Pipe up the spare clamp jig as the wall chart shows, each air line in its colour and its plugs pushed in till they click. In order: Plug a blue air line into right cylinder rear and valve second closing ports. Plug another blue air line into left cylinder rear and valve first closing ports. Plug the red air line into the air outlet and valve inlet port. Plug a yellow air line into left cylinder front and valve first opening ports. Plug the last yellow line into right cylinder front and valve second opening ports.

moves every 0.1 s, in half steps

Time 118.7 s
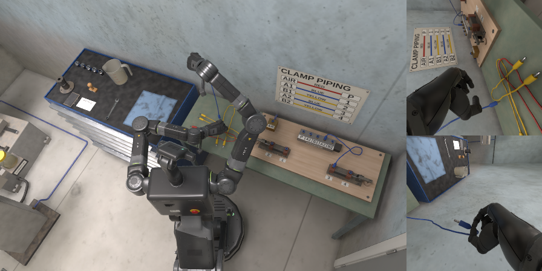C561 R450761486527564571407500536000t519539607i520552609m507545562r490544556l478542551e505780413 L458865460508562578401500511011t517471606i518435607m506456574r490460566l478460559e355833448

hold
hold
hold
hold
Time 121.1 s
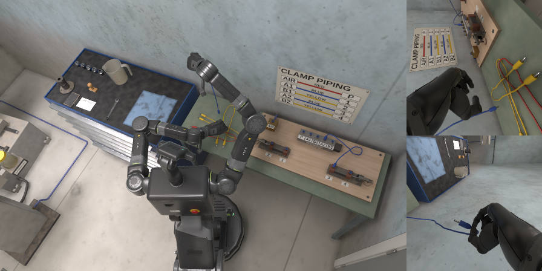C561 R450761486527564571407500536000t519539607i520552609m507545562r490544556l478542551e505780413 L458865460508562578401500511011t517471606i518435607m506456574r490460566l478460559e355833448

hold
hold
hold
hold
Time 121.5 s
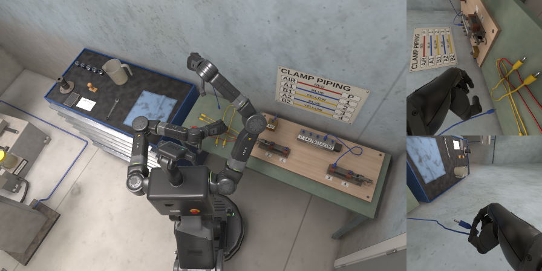C561 R450761486527564571407500536000t519539607i520552609m507545562r490544556l478542551e505780413 L458865460508562578401500511011t517471606i518435607m506456574r490460566l478460559e355833448

hold
hold
hold
hold
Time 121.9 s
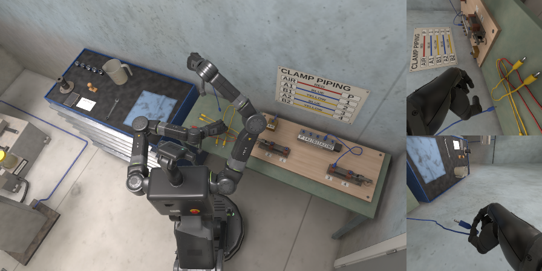C561 R450761486527564571407500536000t519539607i520552609m507545562r490544556l478542551e505780413 L458865460508562578401500511011t517471606i518435607m506456574r490460566l478460559e355833448

hold
hold
hold
hold
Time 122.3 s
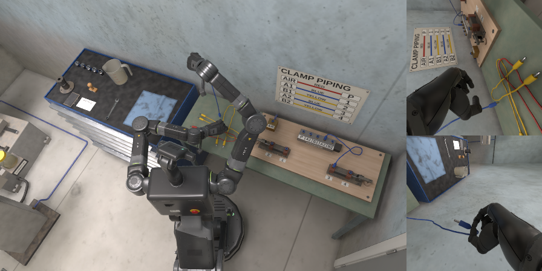C561 R450761486527564571407500536000t519539607i520552609m507545562r490544556l478542551e505780413 L458865460508562578401500511011t517471606i518435607m506456574r490460566l478460559e355833448

hold
hold
hold
hold
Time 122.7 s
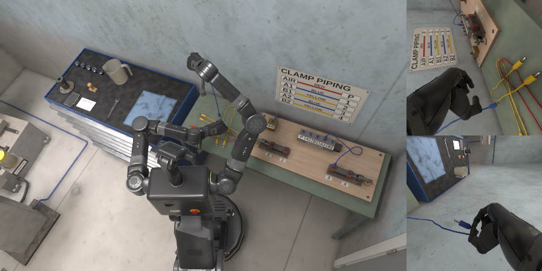C561 R450761486527564571407500536000t519539607i520552609m507545562r490544556l478542551e505780413 L458865460508562578401500511011t517471606i518435607m506456574r490460566l478460559e355833448

hold
hold
hold
hold
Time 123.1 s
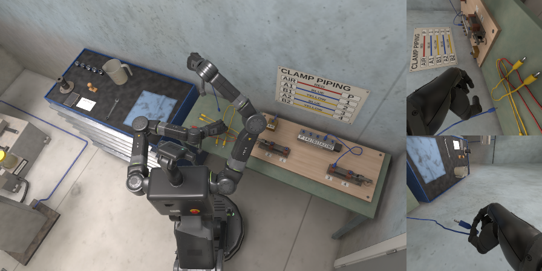C561 R450761486527564571407500536000t519539607i520552609m507545562r490544556l478542551e505780413 L458865460508562578401500511011t517471606i518435607m506456574r490460566l478460559e355833448

hold
hold
hold
hold
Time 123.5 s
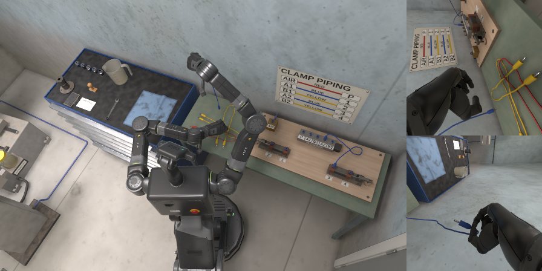C561 R450761486527564571407500536000t519539607i520552609m507545562r490544556l478542551e505780413 L458865460508562578401500511011t517471606i518435607m506456574r490460566l478460559e355833448

hold
hold
hold
hold
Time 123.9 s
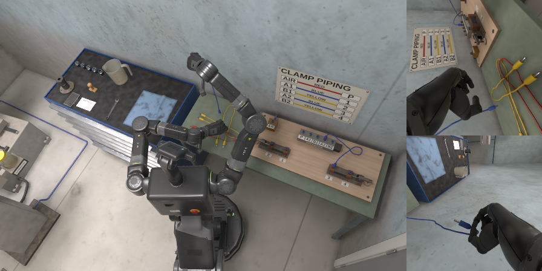C561 R450761486527564571407500536000t519539607i520552609m507545562r490544556l478542551e505780413 L458865460508562578401500511011t517471606i518435607m506456574r490460566l478460559e355833448

hold
hold
hold
hold
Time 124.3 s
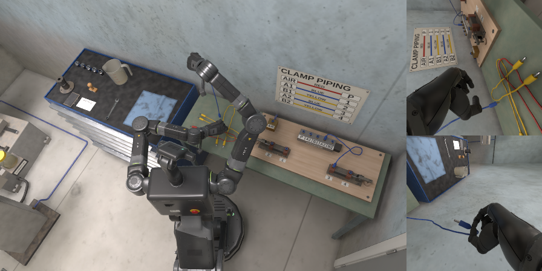C561 R450761486527564571407500536000t519539607i520552609m507545562r490544556l478542551e505780413 L458865460508562578401500511011t517471606i518435607m506456574r490460566l478460559e355833448

hold
hold
hold
hold
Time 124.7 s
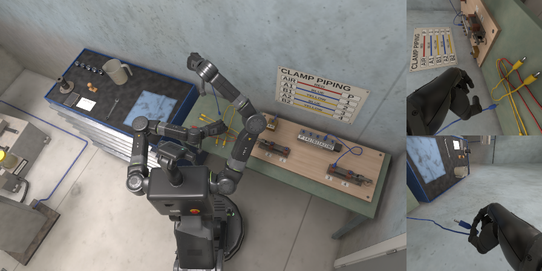C561 R450761486527564571407500536000t519539607i520552609m507545562r490544556l478542551e505780413 L458865460508562578401500511011t517471606i518435607m506456574r490460566l478460559e355833448

R493502491
R488506485
R484514475 L498498498
R481520468
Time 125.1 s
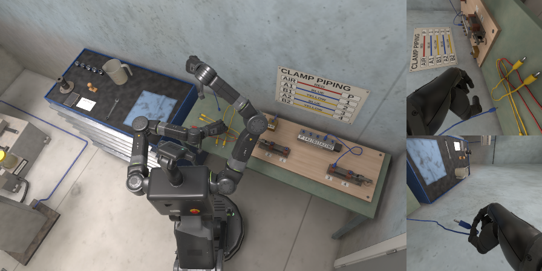C561 R448764483527564572407500536000t519539607i520552609m507545562r490544556l478542551e506781412 L458865460508562578401500511011t517471606i518435607m506456574r490460566l478460559e355833448

R483522470
R486520477t500513493i502488491
R493518493t500512493
R501514506i502489492
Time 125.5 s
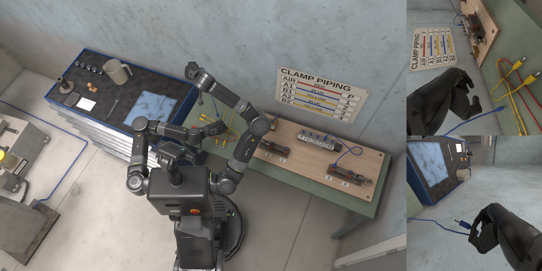C561 R446768480527564572407500536000t518539607i519552609m507545562r490544556l478542551e509782411 L458865460508562578401500511011t517471606i518435607m506456574r490460566l478460559e355833448

R510510523
R518506536t501511493
R520502544e499508508
R520500542
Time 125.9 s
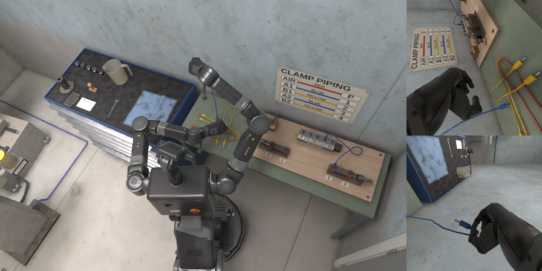C561 R450770488527565571407500536000t518539607i519552609m507545562r490544556l478542551e509784413 L458865460508562578401500511011t517471606i518435607m506456574r490460566l478460559e355833448

R515500533
R508500521
hold
R498496500
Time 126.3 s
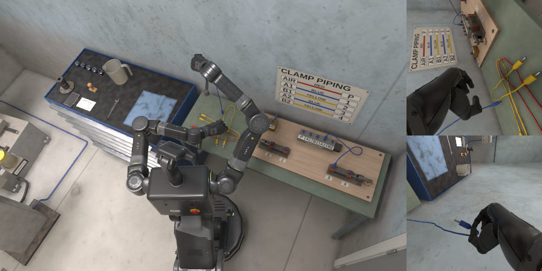C561 R452770493527565571407500536000t518539607i519552609m507545562r490544556l478542551e509785415 L458865460508562578401500511011t517471606i518435607m506456574r490460566l478460559e355833448

R498496496
hold
hold
hold
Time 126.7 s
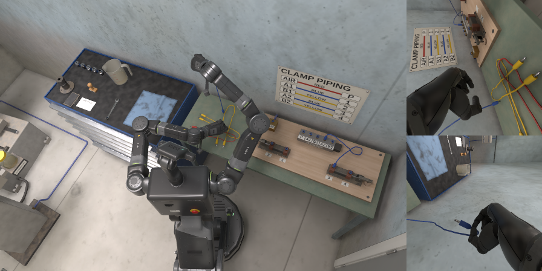C561 R452770493527564571407500536000t518539607i519552609m507545562r490544556l478542551e509785415 L458865460508562578401500511011t517471606i518435607m506456574r490460566l478460559e355833448

hold
hold
hold
hold
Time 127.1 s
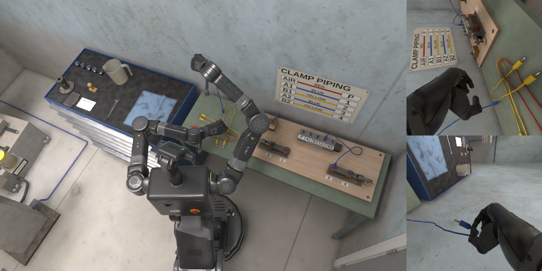C561 R452770493527564571407500536000t518539607i519552609m507545562r490544556l478542551e509785415 L458865460508562578401500511011t517471606i518435607m506456574r490460566l478460559e355833448

R500498502 L503500506
R507500509 L507504513500498500500
R514502519 L514510525500496500500
R521504526 L524516538500494500500
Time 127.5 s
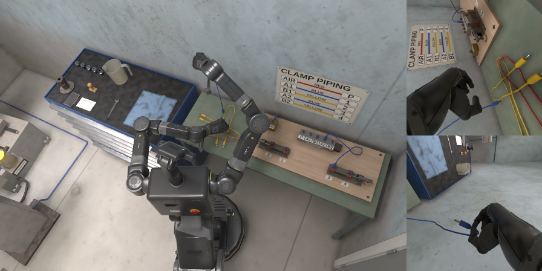C561 R454771495527564571407500536000t518539607i519552609m507545562r490544556l478542551e509786416 L459866463507562578400500509011t517471606i518435607m506456574r490460566l478460559e357833448

R525504532 L533522551500494500500
R525504534 L538524557500494500500
R523504532 L533522553502492500500
R521502528 L526516544
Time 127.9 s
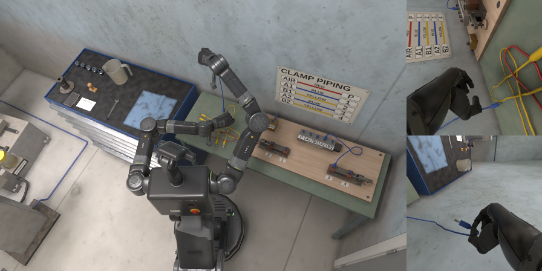C561 R461772503527565571407500536000t518539607i519552609m507545562r490544556l478542551e508789418 L468872476502562579400499503011t517471606i518435607m506456574r490460566l478460559e364837448

R516500519 L517510528502496498500
R509500511 L510506517
R502498504 L505502506
L500498502500500500500
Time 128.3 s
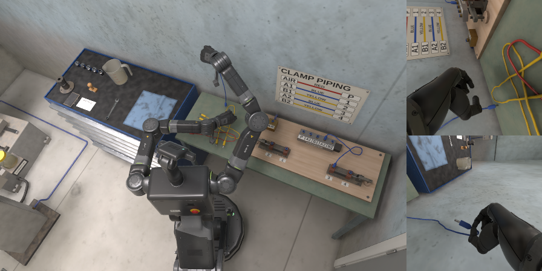C561 R463773506527565571407500536000t518539607i519552609m507545562r490544556l478542551e508789419 L470874480501561579400500502011t517471606i518435607m506456574r490460566l478460559e367839447

hold
hold
R498498498
hold
